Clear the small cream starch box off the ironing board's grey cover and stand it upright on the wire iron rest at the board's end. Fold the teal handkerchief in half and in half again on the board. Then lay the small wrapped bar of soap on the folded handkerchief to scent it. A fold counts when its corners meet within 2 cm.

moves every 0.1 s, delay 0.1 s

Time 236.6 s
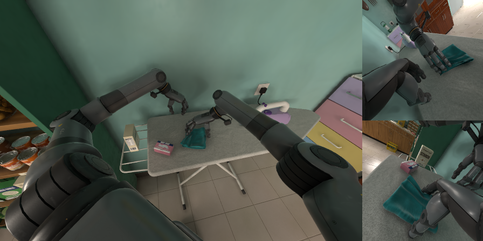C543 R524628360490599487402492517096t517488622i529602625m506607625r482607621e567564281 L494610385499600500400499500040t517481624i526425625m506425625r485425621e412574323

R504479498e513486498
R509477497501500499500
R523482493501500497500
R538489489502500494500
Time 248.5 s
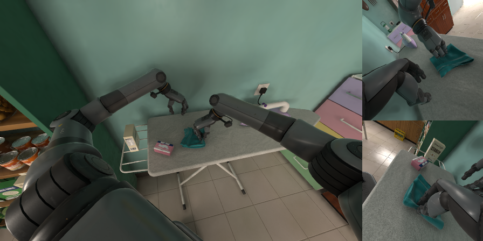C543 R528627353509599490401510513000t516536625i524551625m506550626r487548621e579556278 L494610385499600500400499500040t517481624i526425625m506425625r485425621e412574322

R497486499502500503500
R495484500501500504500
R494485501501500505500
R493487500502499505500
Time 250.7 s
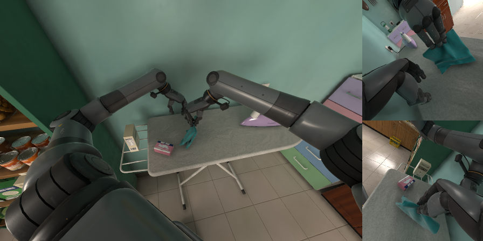C543 R515603355499600495401500514000t516536625i524551625m506551626r487548621e579547278 L494610385499600500400499500040t517481624i526425625m506425625r485425621e412574322

hold
hold
hold
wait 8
R498493500
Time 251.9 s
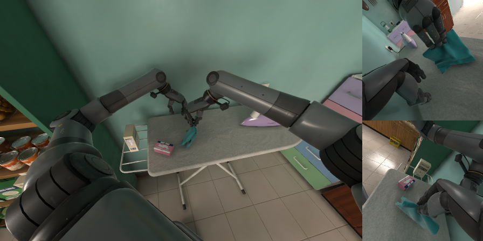C543 R515603355499600495401500514000t516536625i524551625m506551626r487548621e578547278 L494610385499600500400499500040t517481624i526425625m506425625r485425621e412574322

R495486501
R492481501
R491479500e493487502
R492481500
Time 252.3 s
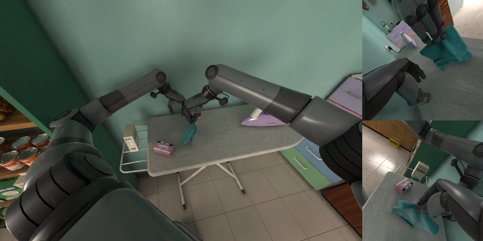C543 R512597355499600495401500514000t516536625i524551625m506551626r487548621e577545279 L494610385499600500400499500040t517481624i526425625m506425625r485425621e412574322

R494485500
R497491500
hold
hold
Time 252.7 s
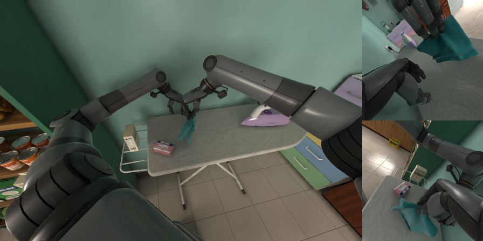C543 R510591355499600495401500514000t516536625i524551625m506551626r487548621e575541279 L494610385499600500400499500040t517481624i526425625m506425625r485425621e412574323

hold
hold
hold
R500500500
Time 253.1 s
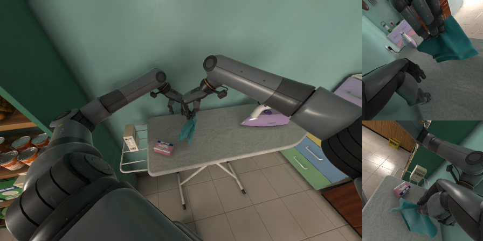C543 R510591355499600495401500514000t516536625i524551625m506551626r487548621e575541279 L494610385499600500400499500040t517481624i526425625m506425625r485425621e412574322

hold
hold
hold
hold
hold
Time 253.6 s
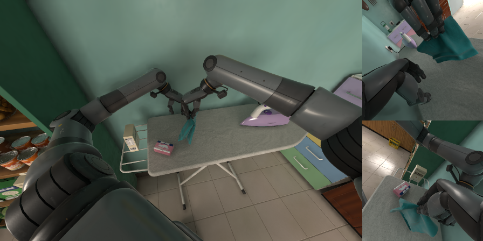C543 R510591355499600495401500514000t516536625i524551625m506551626r487548621e575541279 L494610385499600500400499500040t517481624i526425625m506425625r485425621e412574322

hold
R505502500500500507500
R511505499500499513500
R518509499501500516500
R523511498502500517500
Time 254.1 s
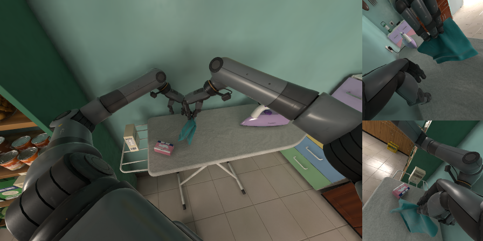C543 R512592355490599495401491513000t516537625i524551625m506551626r487548621e579545278 L494610385499600500400499500040t517481624i526425625m506425625r485425621e412574323

R526511497502500516500
R528511497501500514500e520523487
R529512497501500510500e516516489
R530512497501500506500
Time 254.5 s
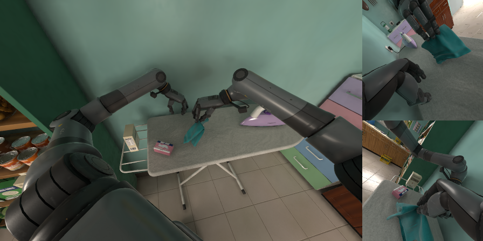C543 R522597354467594498406468513000t516537625i524551625m506551626r487548621e589556273 L494610385499600500400499500040t517481624i526425625m506425625r485425621e412574322

R531514497
R530515497
R528518497
R526522497
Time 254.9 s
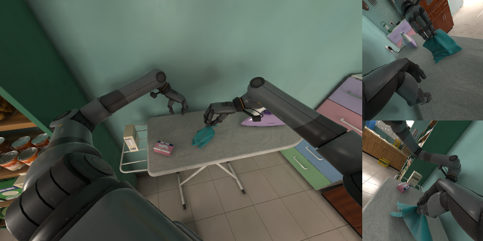C543 R535603353462593499408463512000t516537625i524551625m506551626r487548621e594561269 L494610385499600500400499500040t517481624i526425625m506425625r485425621e412574322

R523525497
R522527497e501509497
R519527497e499507500
R517525498499500498500
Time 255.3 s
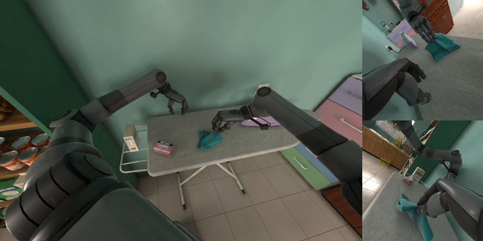C543 R545614351462593498408463512000t516537625i524551625m506551626r487548621e595566267 L494610385499600500400499500040t517481624i526425625m506425625r485425621e412574322

R514523498499500497500
R511521498
R509517498499499499500
R507512498
